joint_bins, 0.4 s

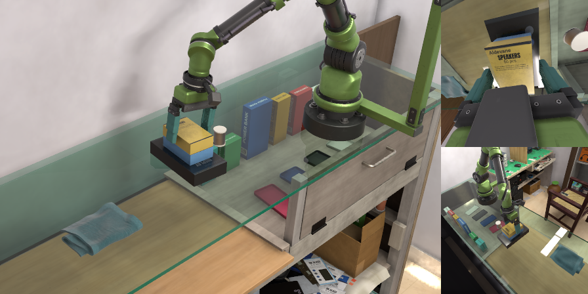R joints -10 31 -35 103 13 53 44, 431 -127 88, 14 -1 -99, -98 11 -14, 94. Camera 1499 947 1014, -63 -57 -54, -70 72 6

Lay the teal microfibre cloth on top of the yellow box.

123 120 123 120 113 145 130 255
